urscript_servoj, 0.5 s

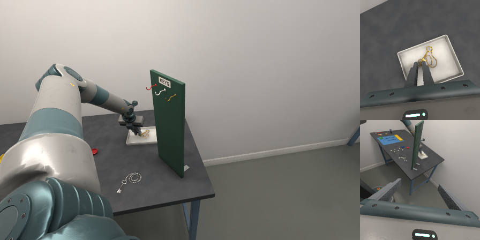R joints 80 28 -44 86 -71 89 -39, 640 -37 1311, -8 77 -63, 99 16 7, 128. L joints -64 107 13 70 -75 25 31, 513 830 882, 31 24 -92, 62 -78 0, 15. Torso joints 799. Camera 118 65 1542, 58 58 -57, 71 -71 0
servoj([1.3931, 0.4851, -0.7709, 1.5026, -1.2325, 1.5559, -0.6863]) # right
rq_move(0) # right
servoj([-1.1147, 1.8623, 0.2327, 1.2288, -1.3033, 0.4376, 0.5414]) # left
rq_move(226) # left
set_torso([0.799])

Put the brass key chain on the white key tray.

servoj([-1.1170, 1.8622, 0.2376, 1.2257, -1.2973, 0.4421, 0.5339]) # left
rq_move(176) # left
